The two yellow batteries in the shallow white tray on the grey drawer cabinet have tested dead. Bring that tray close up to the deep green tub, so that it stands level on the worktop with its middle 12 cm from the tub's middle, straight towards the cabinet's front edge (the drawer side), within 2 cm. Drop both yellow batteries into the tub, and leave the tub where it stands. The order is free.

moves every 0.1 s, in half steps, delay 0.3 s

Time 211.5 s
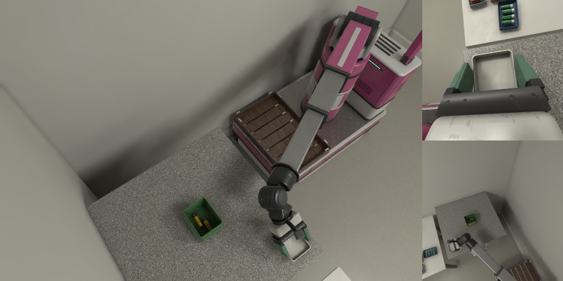C561 R567776308544564437418500442079e559747360

R485498513
R469498524
R449496538
R434496551
R422494561
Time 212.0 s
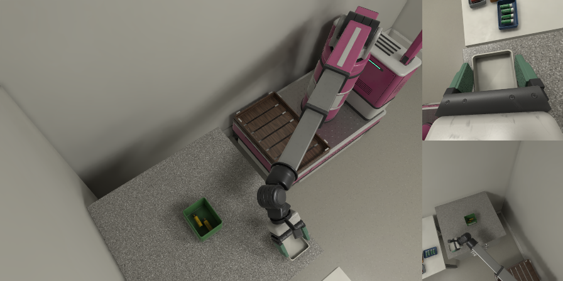C561 R565776310544564437418500442079e558747361

R416496562
R415496565
R417496564
R415496565
R416498562
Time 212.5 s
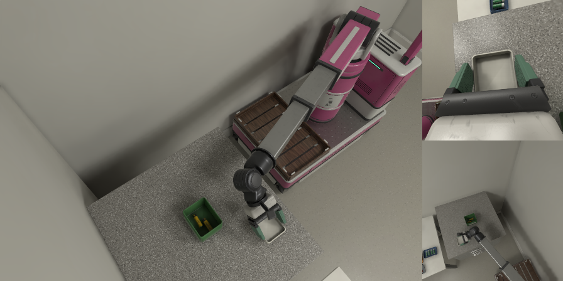C561 R547776324544564437418500442079e542747373

R421500559
R430504552500498500500
R449512538
R469522524500500500500
R483528513
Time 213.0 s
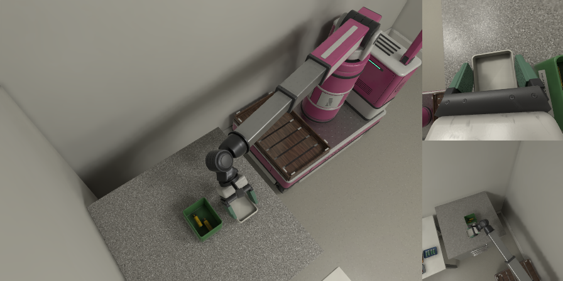C561 R525776341544564437418500442079e522747388

R490526507
R495516504
hold
hold
hold
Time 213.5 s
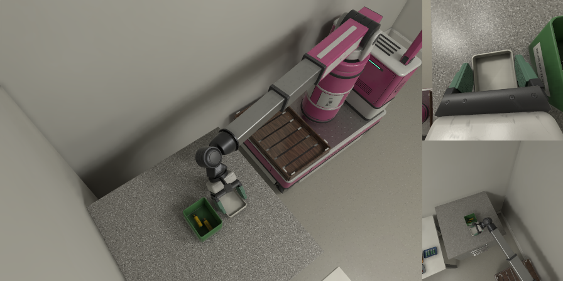C561 R518782346545564437419500442079e514752394

hold
hold
R502498499
hold
R502498499
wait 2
R498498501500500500515
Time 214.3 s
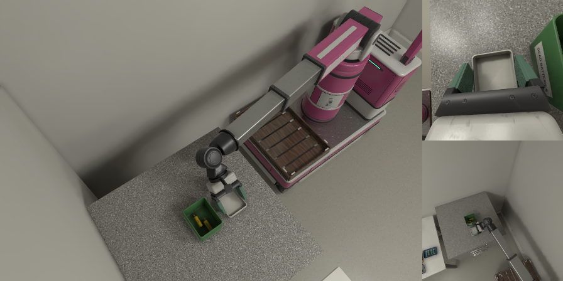C561 R519782346545564437419500442079e515753394

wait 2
R500498500
R500496500
R499480502
R494458508
R485438521
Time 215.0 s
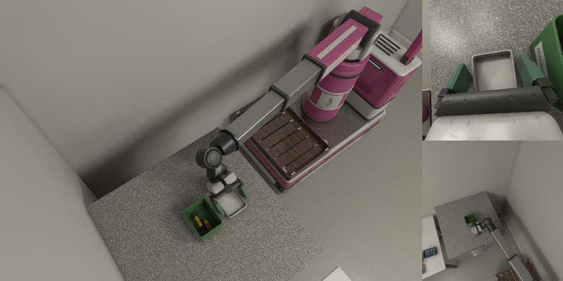C561 R519782345545564437419500442094e515753394

R477426534
R466424548
R457426559
R454430564
R456434561
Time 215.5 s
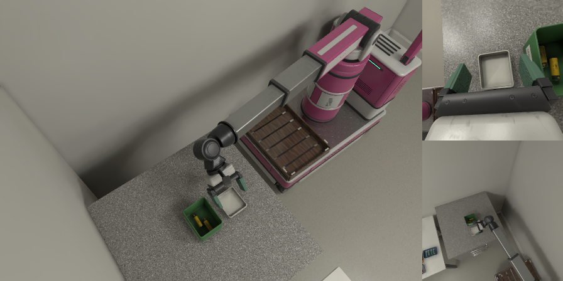C561 R516771349544564437419500442094e512742397

R466448548
R475464535
R489480518
R495492506
hold
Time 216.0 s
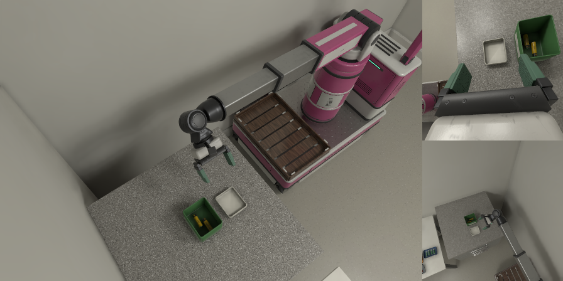C561 R505754365545564437419500442094e502727411

hold
hold
hold
hold
hold
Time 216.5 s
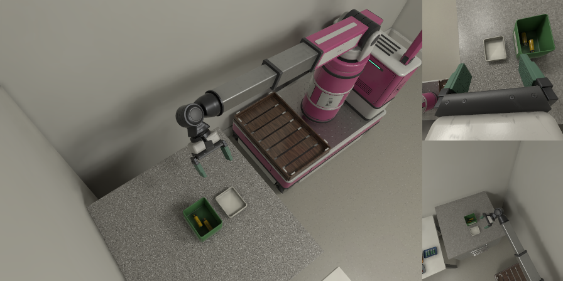C561 R503751367545564437419500442094e501724413

hold
hold
hold
hold
hold
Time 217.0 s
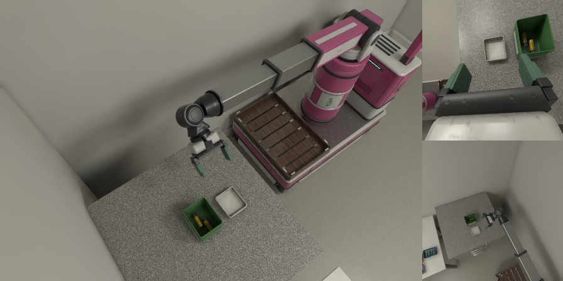C561 R503751367545564437419500442094e501725413

done
